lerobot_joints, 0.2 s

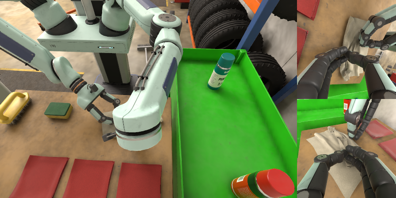R joints -12 68 22 101 -6 -21 52, 596 276 837, 35 74 -57, 91 -42 0, 0, tips 0 -7 176, 15 6 178, -15 6 178. L joints 38 80 79 53 158 -141 -78, 650 341 850, -35 -21 -91, -79 -46 41, 0, tips 0 7 175, 15 -6 177, -15 -7 177. Torso joints 496. Camera 872 433 1345, -60 -6 -80, -8 100 -2
{"right_j1.pos": -11.6, "right_j2.pos": 68.1, "right_j3.pos": 21.8, "right_j4.pos": 101.4, "right_j5.pos": -5.5, "right_j6.pos": -21.1, "right_j7.pos": 52.0, "right_grip.pos": 0, "right_thumb_x.pos": 0.0, "right_thumb_y.pos": -7.0, "right_thumb_z.pos": 175.7, "right_index_x.pos": 15.2, "right_index_y.pos": 6.3, "right_index_z.pos": 178.4, "right_middle_x.pos": -15.2, "right_middle_y.pos": 6.3, "right_middle_z.pos": 178.3, "left_j1.pos": 37.7, "left_j2.pos": 79.6, "left_j3.pos": 78.8, "left_j4.pos": 53.2, "left_j5.pos": 157.8, "left_j6.pos": -140.7, "left_j7.pos": -77.7, "left_grip.pos": 0, "left_thumb_x.pos": 0.0, "left_thumb_y.pos": 7.0, "left_thumb_z.pos": 175.5, "left_index_x.pos": 15.2, "left_index_y.pos": -5.7, "left_index_z.pos": 177.5, "left_middle_x.pos": -15.2, "left_middle_y.pos": -7.3, "left_middle_z.pos": 177.5, "t1.pos": 496.3}

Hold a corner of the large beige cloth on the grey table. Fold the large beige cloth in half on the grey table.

{"right_j1.pos": -11.3, "right_j2.pos": 68.9, "right_j3.pos": 21.7, "right_j4.pos": 101.2, "right_j5.pos": -5.7, "right_j6.pos": -21.6, "right_j7.pos": 51.9, "right_grip.pos": 0, "right_thumb_x.pos": 0.0, "right_thumb_y.pos": -6.8, "right_thumb_z.pos": 175.4, "right_index_x.pos": 15.2, "right_index_y.pos": 4.3, "right_index_z.pos": 177.8, "right_middle_x.pos": -15.2, "right_middle_y.pos": 4.3, "right_middle_z.pos": 177.0, "left_j1.pos": 38.2, "left_j2.pos": 79.9, "left_j3.pos": 78.6, "left_j4.pos": 53.6, "left_j5.pos": 157.8, "left_j6.pos": -140.2, "left_j7.pos": -77.5, "left_grip.pos": 0, "left_thumb_x.pos": 0.0, "left_thumb_y.pos": 7.0, "left_thumb_z.pos": 175.6, "left_index_x.pos": 15.2, "left_index_y.pos": -4.7, "left_index_z.pos": 177.1, "left_middle_x.pos": -15.2, "left_middle_y.pos": -6.6, "left_middle_z.pos": 177.3, "t1.pos": 496.3}
